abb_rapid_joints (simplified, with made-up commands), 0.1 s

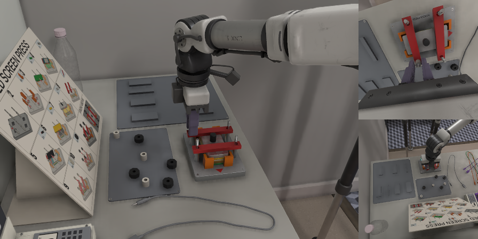R joints -69 97 105 119 91 74 116, 650 85 817, 0 0 -100, -25 97 0, 19. Torso joints 625. Base. Camera 619 706 1268, 8 -82 -57, -100 -10 0
MoveAbsJ [-69.5,96.9,104.5,119.5,91.1,74.1,116.3], v10, fine, tool0;
g_MoveTo 18.6;
Set_torso [624.9];
Set_base [0.0,0.0,0.0];

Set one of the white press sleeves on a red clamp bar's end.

MoveAbsJ [-69.5,96.8,104.6,119.5,91.3,74.1,116.2], v20, fine, tool0;
g_MoveTo 25.1;
Set_base [-0.1,0.1,0.0];
